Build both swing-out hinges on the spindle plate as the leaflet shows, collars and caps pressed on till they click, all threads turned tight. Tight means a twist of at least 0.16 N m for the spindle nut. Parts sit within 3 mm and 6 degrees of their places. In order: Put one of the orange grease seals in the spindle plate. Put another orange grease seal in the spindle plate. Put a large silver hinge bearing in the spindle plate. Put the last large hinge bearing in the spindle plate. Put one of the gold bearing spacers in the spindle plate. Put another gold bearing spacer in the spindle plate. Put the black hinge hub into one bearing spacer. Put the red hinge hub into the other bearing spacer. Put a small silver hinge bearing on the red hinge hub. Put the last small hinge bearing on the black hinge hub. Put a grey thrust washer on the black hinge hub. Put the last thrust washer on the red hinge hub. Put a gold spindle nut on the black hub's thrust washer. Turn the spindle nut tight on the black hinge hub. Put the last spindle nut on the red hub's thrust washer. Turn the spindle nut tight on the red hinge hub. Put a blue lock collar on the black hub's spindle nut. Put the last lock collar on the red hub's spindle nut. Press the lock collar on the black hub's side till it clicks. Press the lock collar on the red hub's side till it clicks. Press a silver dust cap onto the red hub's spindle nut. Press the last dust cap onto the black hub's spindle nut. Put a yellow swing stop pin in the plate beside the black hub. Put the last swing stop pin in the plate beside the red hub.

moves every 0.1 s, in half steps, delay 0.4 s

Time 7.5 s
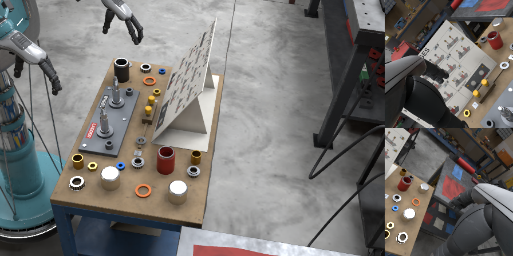C545 R413685470500600500592500460096t515488623i521606624m504606625e337669441 L456710561500600500408500540096t515512623i521394624m504394625e436683641

hold
R500502500
R500506500e502510501 L500498500
R500512500e504520501 Le503506497
R500518500e504526501 Le507510496
R500522500e504530501 Le509514494
R500526500e506534501 Le511516493
R500530500e506538501 Le510518491
R500536500e506542501 L500498500e512520489
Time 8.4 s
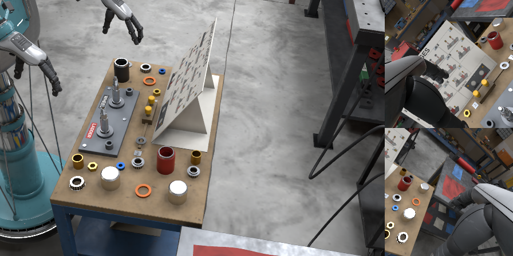C545 R413687470500600500592500460096t515488623i521606624m504606625e338672442 L456709561500600500408500540096t515512623i521394624m504394625e437684641

R502538500e506546501 Le514522488
R502542500e506546499 Le516522488
R500544500e506548499 Le517522486
R500544500e506550499 Le517524484
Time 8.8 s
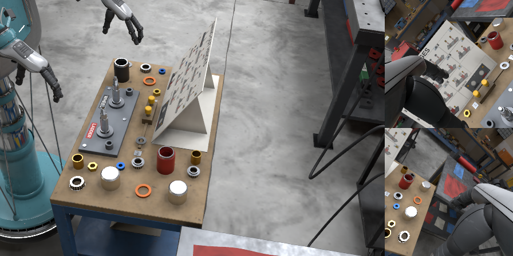C545 R413693470500600500592500460096t515488623i521606624m504606625e339680442 L456709561500600500408500540096t515512623i521394624m504394625e439688639

R500544500e506550499 Le517524484
R500544500e506550499 Le517522484
R500544500e506548499 Le517522484
R500542500e508546498 Le517520484
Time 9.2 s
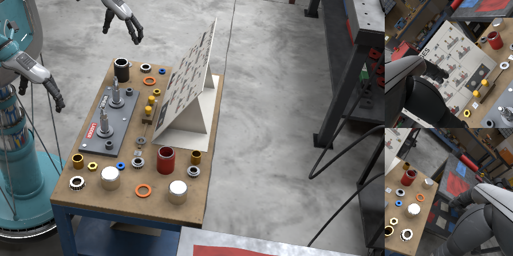C545 R413702470500600500592500460096t515488623i521606624m504606625e340691441 L456709561500600500408500540096t515512623i521394624m504394625e443693637

R500540500e510546498 L500500500e517520484
R500536500e510544498 Le517518486
R500532500e508538498 L500500500e514508490
R500526500e506532499 Le512500497
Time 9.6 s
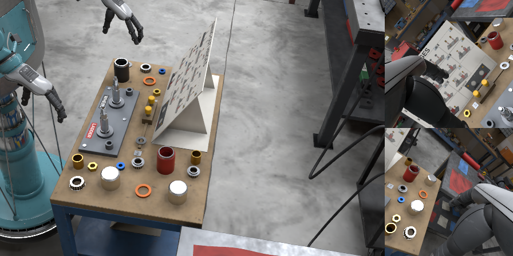C545 R414711470500600500592500460096t515488623i521606624m504606625e341701441 L456709561500600500408500540096t515512623i521394624m504394625e446697633

R498522500e506528499 L500502500e510496500
R498518500e504522499 Le508498500
R500514500e504516501
Re502510501
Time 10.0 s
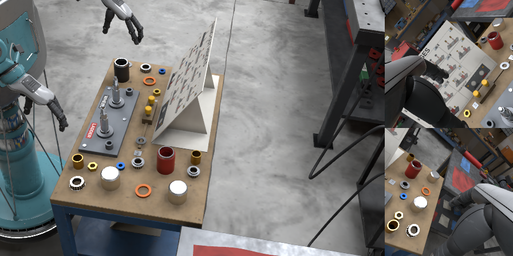C545 R414719470500600500592500460096t515488623i521606624m504606625e342709440 L456709561500600500408500540096t515512623i521394624m504394625e449699631

hold
hold
hold
B503498505
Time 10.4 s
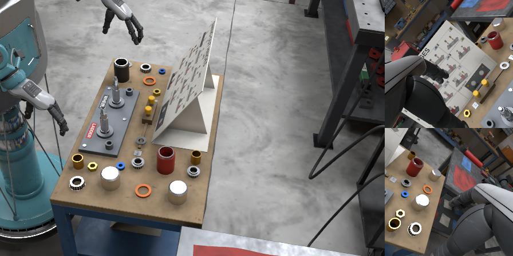C545 R413722470500600500592500460096t515488623i521606624m504606625e343713440 L456709561500600500408500540096t515512623i521394624m504394625e450699631

B512491518
B524482536
B535476551
B540473559
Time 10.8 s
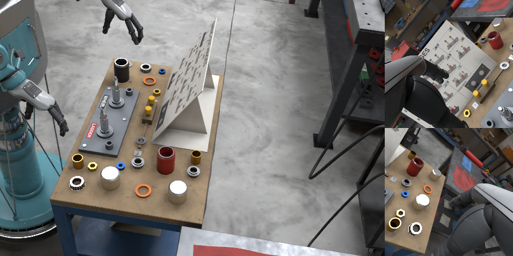C545 R414722471500600500592500461096t515488623i521606624m504606625e344713440 L456709562500600500408500539096t515512623i521394624m504394625e450699631

B539473558
B533477549
B523484534
B510493516
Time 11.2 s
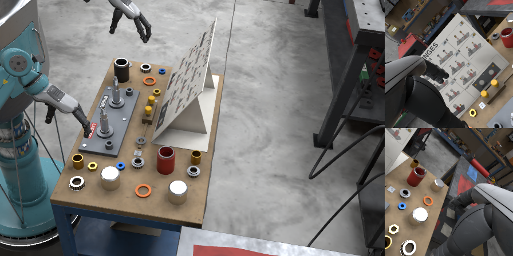C545 R436722468500600500597500474096t515488623i521606624m504606625e371713429 L466710564500600500403500526096t515512623i521394624m504394625e450699633

hold
hold
hold
hold
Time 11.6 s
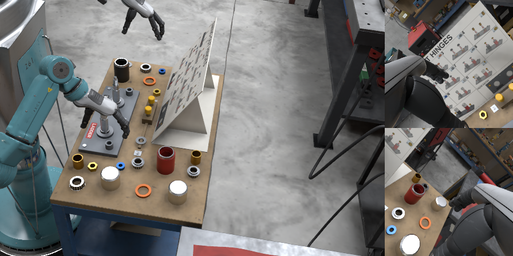C545 R455722468500600500599500485096t515488623i521606624m504606625e394713422 L473710567500600500401500515096t515512623i521394624m504394625e450699633

hold
hold
R510500494500494500500t500502501i500498501m500498500e494490494 L502502510500504500500t500498501i500502501m500502500
R526508488500488500500t500507501i500493501m500492500e486482488 L506510520500510500500t500493501i500507501m500508500e483496538
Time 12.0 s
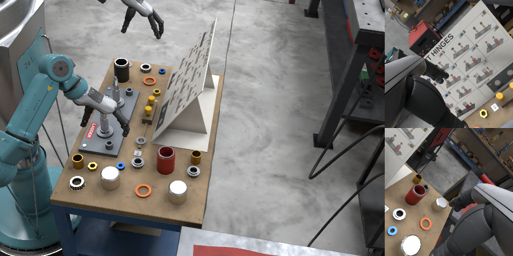C545 R454722469500600500599500484096t515488623i521606624m504606625e393713422 L472710567500600500401500516096t515512623i521394624m504394625e449699634

R542538481500482500500t500511501i500489501m500488500e476498488 L509542532500514500500t500489501i500511501m500512500e465496571
R550572477500478498500t500513500i500487500m500488500e470522496 L511578540500518498500t500488500i500513500m500512500e449510589
R556594473500476498500t500512500i500489500m500488500e474540504 L511598544500520500500t500488500i500511500m500512500e439532587
R558596471500476498500t500505500i500499500m500498500 L513600546498522500500t500495500i500501500m500502500e433548573
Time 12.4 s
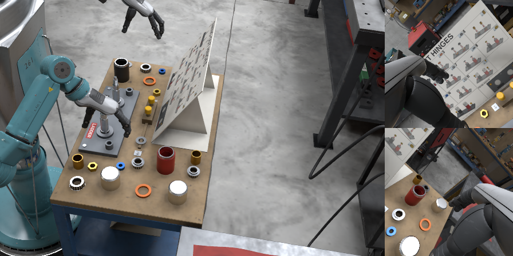C545 R456723467500600500599500489096t515491624i521603625m504604625e392711421 L473710569500600500402500519096t515509624i521397625m504397625e448699637

R558596473500474498500t500511500i500493500m500495499 L513600546498522500500t500489501i500506501m500505500
R556596473500474498500t500504500i500498500m500498500 L511600546500520498500t500497500i500502500m500502500
R554598475500476498500t500503500i500496500m500495500 L511600544500520498500t500497500i500503500m500505500
R548596477500480498500t500507500i500496500 L513602544500520500500i500502499m500504500
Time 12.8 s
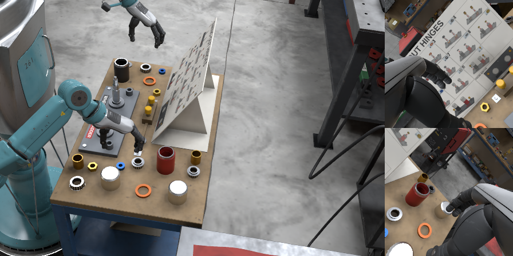C545 R467740462500600500600500505070t515505624i521589626m504590625e387717421 L475729578500600500405500533070t515496624i521411626m504410625e436704654

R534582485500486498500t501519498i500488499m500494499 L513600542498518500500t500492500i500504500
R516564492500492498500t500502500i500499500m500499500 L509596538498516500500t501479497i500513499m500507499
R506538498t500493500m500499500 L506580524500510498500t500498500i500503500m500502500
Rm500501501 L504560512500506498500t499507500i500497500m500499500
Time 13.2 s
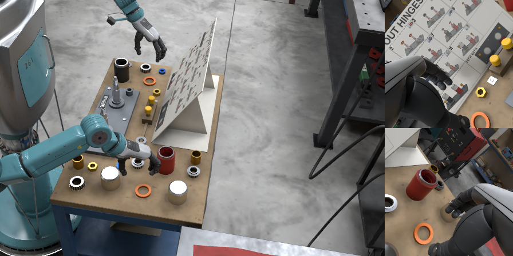C545 R479759457500600501597500522060t515511624i521585626m504586625e389723425 L478750587501600500412500547062t516491625i521414626m504414625e423710664

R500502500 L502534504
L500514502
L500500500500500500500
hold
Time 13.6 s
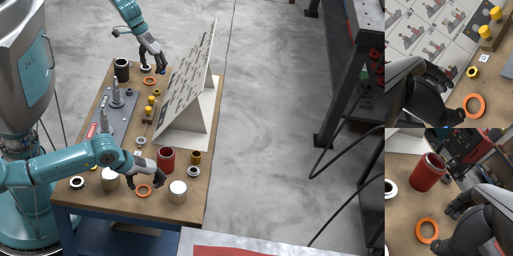C545 R481768456501600501597499526057t515512624i521584626m504584625e389726427 L480767593501600499416501554051t515484624i521419625m504418625e418713667

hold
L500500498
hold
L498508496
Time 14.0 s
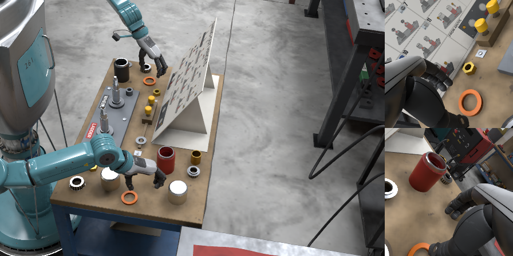C545 R481768456501600501597499526060t515510624i521584626m504584626e389726427 L480768593501600499416501554059t515490624i521416625m504416625e417713667

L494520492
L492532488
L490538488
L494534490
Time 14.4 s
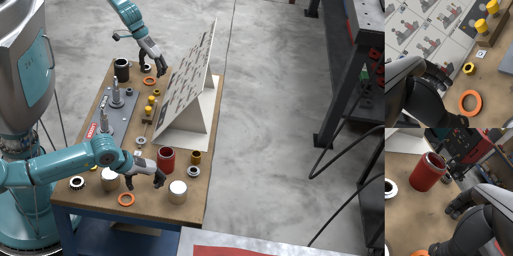C545 R481768456501600501597499526060t515510624i521584626m504584626e389726427 L479769593501600499416501554059t515490624i521416625m504416625e418714666

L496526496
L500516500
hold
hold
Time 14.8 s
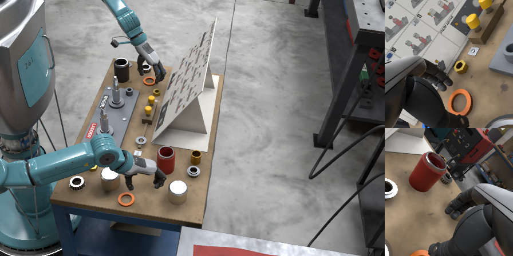C545 R481768456501600501597499526060t515510624i521584626m504584626e389726427 L478776590501600499416501554059t515490624i521416625m504416625e418717665

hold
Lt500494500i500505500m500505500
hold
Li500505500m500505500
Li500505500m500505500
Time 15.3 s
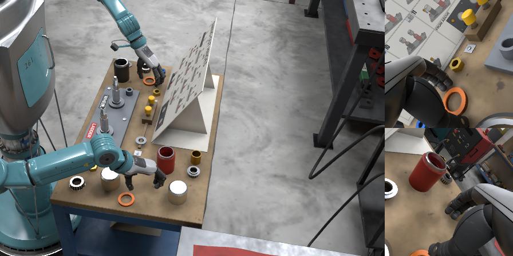C545 R481768456501600501597499526060t515510624i521584626m504584626e389726427 L478777590501600499416501554060t515491624i521416625m504416625e418718664

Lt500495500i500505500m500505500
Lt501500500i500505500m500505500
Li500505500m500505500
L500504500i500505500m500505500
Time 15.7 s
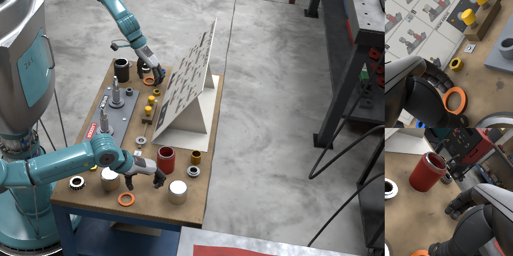C545 R481768456501600501597499526060t515510624i521584626m504584626e389726427 L478777590501600500416501554052t515489624i521422626m504422625e418718664

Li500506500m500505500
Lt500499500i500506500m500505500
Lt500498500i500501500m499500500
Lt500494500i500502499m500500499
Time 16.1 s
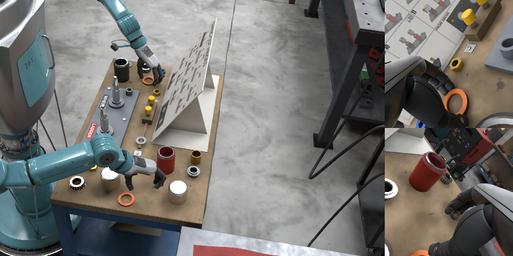C545 R481768456501600501597499526060t515510624i521584626m504584626e389726427 L478777590501600500416501554046t515489624i521428626m504428625e418718664

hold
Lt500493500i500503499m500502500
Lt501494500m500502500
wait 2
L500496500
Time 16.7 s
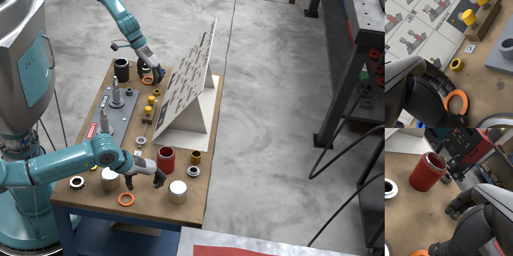C545 R481768456501600501597499526060t515510624i521584626m504584626e389726427 L478777590501600499416501554044t515489624i521430625m504429625e418718664

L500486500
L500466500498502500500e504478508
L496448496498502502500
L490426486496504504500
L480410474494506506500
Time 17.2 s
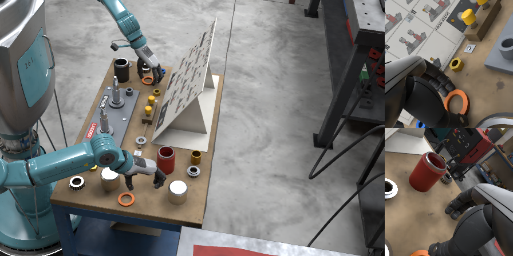C545 R481768456501600501597499526060t515510624i521584626m504584626e389726427 L478777590501600500416501554043t515488624i521430625m504430625e418718664

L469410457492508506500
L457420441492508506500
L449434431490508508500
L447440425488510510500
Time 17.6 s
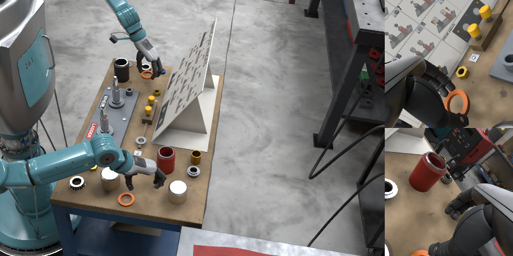C545 R481768456501600501597499526060t515510624i521584626m504584626e389726427 L476764588499600497417501556043t515488624i521430625m504430625e419712666

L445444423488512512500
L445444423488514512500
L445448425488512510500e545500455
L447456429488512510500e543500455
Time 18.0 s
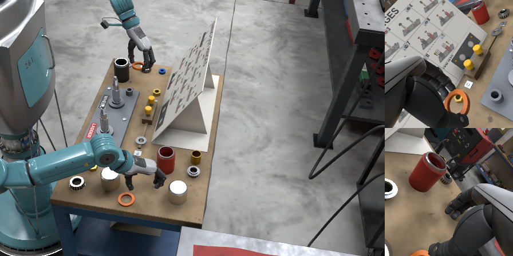C545 R481768456501600501597499526060t515510624i521584626m504584626e389726427 L467748576494599491421501561043t515488624i521430625m504430625e425711662

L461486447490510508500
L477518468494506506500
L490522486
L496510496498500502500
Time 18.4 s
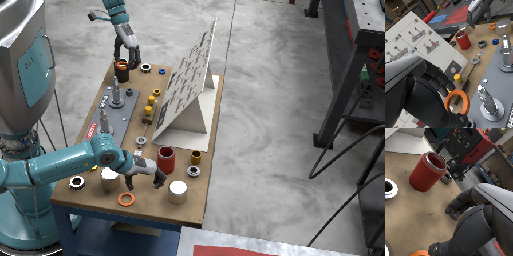C545 R481768456501600501597499526060t515510624i521584626m504584626e389726427 L455737559486598483426501567043t515488624i521430625m504430625e435712652

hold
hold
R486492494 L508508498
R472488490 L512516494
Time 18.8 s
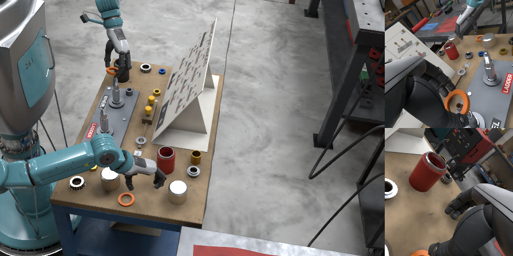C545 R481768456501600501597499526060t515510624i521584626m504584626e389727427 L450738553482596480429501570043t515488624i521430625m504430625e436715650

R462506483 L508524494t499494500
R456528481 L502530498
R456542481500498500500 L500538500
R460542483 L500542500
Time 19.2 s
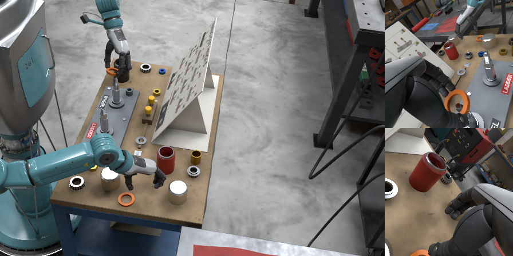C545 R479767455501600500597499526060t515510624i521584626m504584626e386725425 L451740553481596480429501570043t515488624i521430625m504430625e436716649

R474536490 L500546500
R490528496 L500546500
R498516498 L500546502
R500506500 L502546500
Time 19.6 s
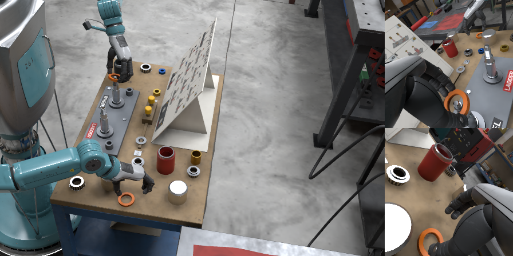C545 R470773452501600500596499526060t515510624i521584626m504584626e377725422 L452746552481596480429501570043t514488625i521430625m504430625e433719650

L500546500
L500546498
L500546500
L500544500
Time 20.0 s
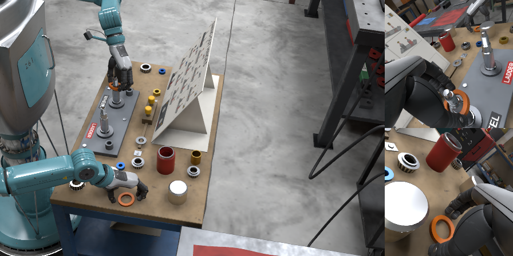C545 R468777451502600500596498527060t515509624i521584626m504584626e376725422 L452756553481596480429501570043t514488625i521430625m504430625e430723651

L500536500
L500524500t501495500
Rt500500501 L500512500
hold
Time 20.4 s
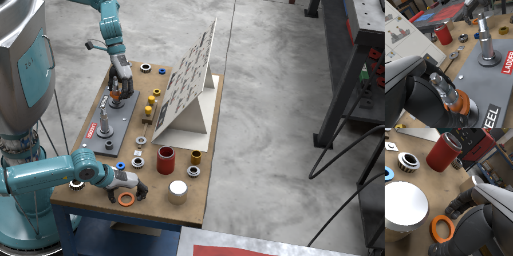C545 R468777451501600500596499527060t515509624i521584626m504584626e376725422 L452766552481596480429501570043t514488625i521430625m504430625e427727651

L502502500
Rt499499500
hold
Rt500503500i500496500m500495500 Lt500497500i500502500m500501500
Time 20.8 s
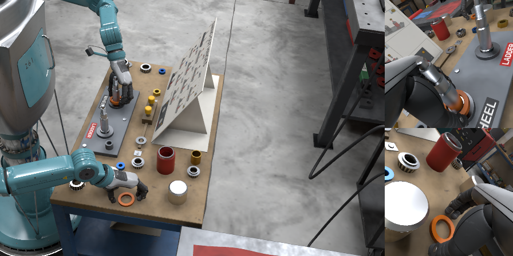C545 R468777451501600500596499527060t515510625i521584626m504584626e376725422 L452770552481596480429501570043t515488625i521430625m504430625e426729650

L500500500500502500500t499500500i500500501m500499500
R500504500t500504500i500495500m500495500 Lt500501500i500499500
Ri500495500m500495500 L502500500t500502500i500498500m500498500
Ri500495500m500495500 Lt500503500i500498499m500497500
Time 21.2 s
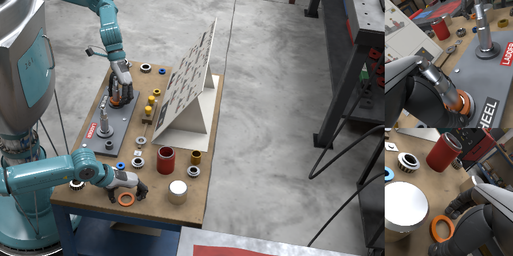C545 R468777451501600500596499526059t515510625i521584626m504584626e376725422 L452770552481596480429501570043t515488625i521430625m504430625e426729650

Rt500499500i500495500m500494500 Lt500504500i500494500m500494500
Ri500495500m500494500 L500488500i500490500m500489500
Ri500494500m500494500 L500464500t500501500m500491500
Ri500494500m500494500 L506438510500498498500t500498500
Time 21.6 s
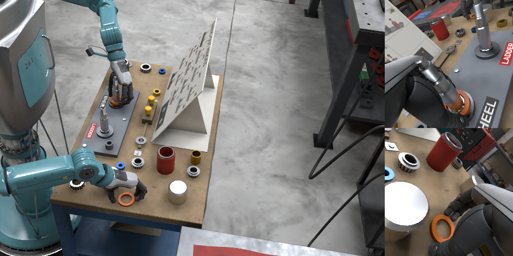C545 R468777451501600500596499526052t515511625i521578626m504577626e376725422 L452770552481596480429501571046t515490625i521428626m504428625e426728651

Ri500494500m500494500 L512420528t500497500e510450526
Ri500497500m500497500 L519424554
Rt500505499i500498499m500499499 L529442576
L537466593498500500500
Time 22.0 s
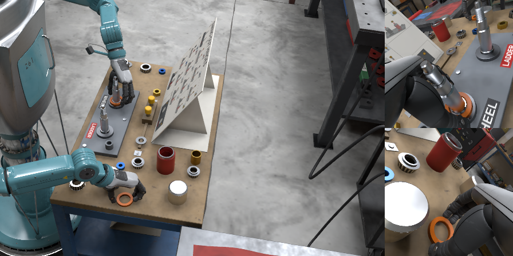C545 R468777451501600500596499527046t515510625i521571626m504570626e376725422 L452765553481596480429501571059t515493625i521418626m504418625e428726651

Rt500507499i500497499m500499499 L540482599
Rt500507500 L540492601
Rm500498500 L540494603
L540494603498500500500
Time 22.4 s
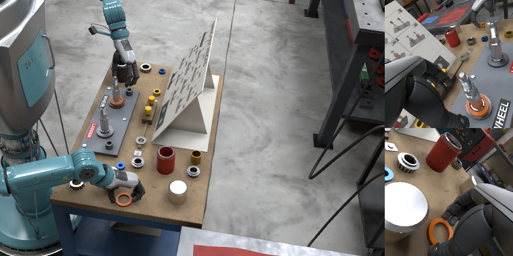C545 R468777451501600500596499526044t515509624i521569625m504568626e376725422 L457751565482596480429502570058t515490625i521418626m504417625e423713663

L538496603
L538508599
L537526591500500498500
L529550572
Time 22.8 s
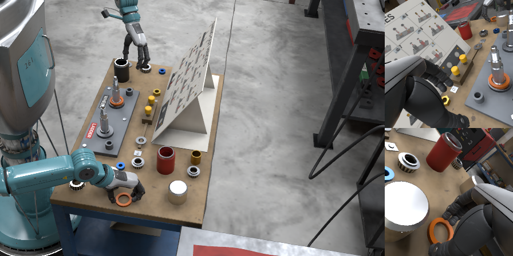C545 R468777451501600500596499526044t515510624i521569625m504568625e376725422 L465749587483596479429503570058t515490625i521418626m504417625e412703673

L519572550
L512576526
L504564510
L500542502
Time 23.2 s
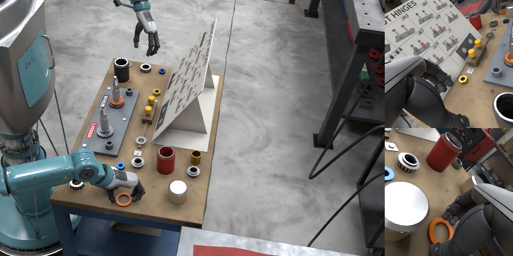C545 R468777451501600500596499527044t515510624i521568625m504568626e376725422 L473752607484596477429504570058t515490625i521418626m504417625e406699676

L500518500
hold
hold
R500496500 L500500500
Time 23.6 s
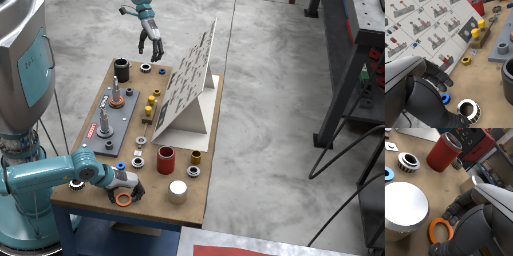C545 R468777451501600500596499527044t515510624i521568625m504568626e376725422 L475766612483596477429504570058t515490625i521418626m504417625e407704675

R500486500
R502464500
R500444500 L500500500
R498420506502500500500
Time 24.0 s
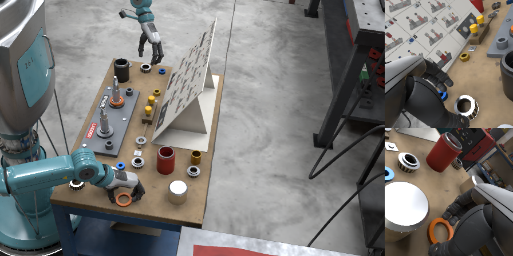C545 R468777451501600500596499527043t515510624i521568625m504568626e376725422 L475768612484596478429504570058t515490625i521418626m504417625e407704674

R494404518504498502500
R485404540506498504500
R477416562508496504500
R471436580508496502500
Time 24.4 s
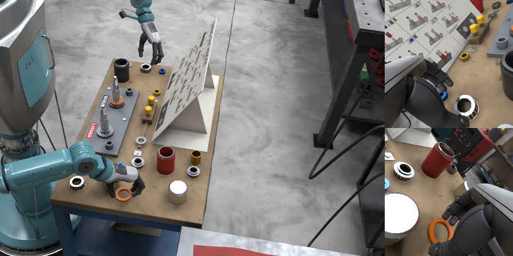C545 R468766451502600501596498526043t515510624i521569625m504568626e376721420 L475768612484596478429504570058t515490625i521418626m504417625e407704674

R467454591510496502500t501506500
R464464599512496504500
R464468601512496506500
R464470601512496504500
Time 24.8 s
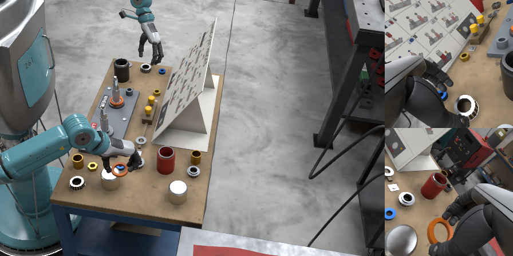C545 R463748463500600506596499529043t515510624i521569625m504568626e379717419 L475768612484596478429504570058t515490625i521418626m504417625e407704674

R464472601512494504500
R464470601512494504500
R464470599512496504500
R464474599512496504500
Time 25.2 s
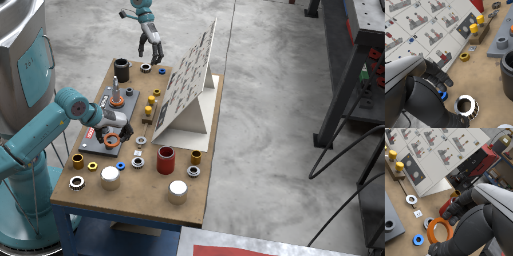C545 R456741484497599513595499531043t515510624i521569625m504568626e386721423 L475768612484596478429504570058t515490625i521418626m504417625e407704674

R467482593512496504500
R475504568510496504500
R485528538506496502500
R494526514
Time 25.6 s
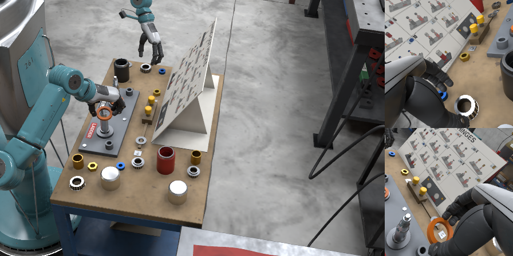C545 R448735506493597521594499534043t515510624i521569625m504568626e398725431 L475768612484596478429504570058t515490625i521418626m504417625e407704674

R498510504502500500500
hold
hold
hold
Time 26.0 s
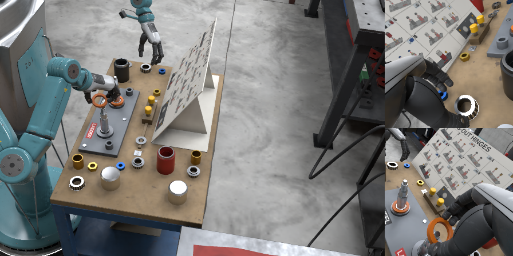C545 R444738516491596526593499536043t515510624i521569625m504568626e401729436 L475768612484596478429504570058t515490625i521418626m504417625e407704674

R508508500 L494514494
R514518502 L490528488
R512524502 L490536488
R506528500 L492536492500498500500
R500536498 L496528498
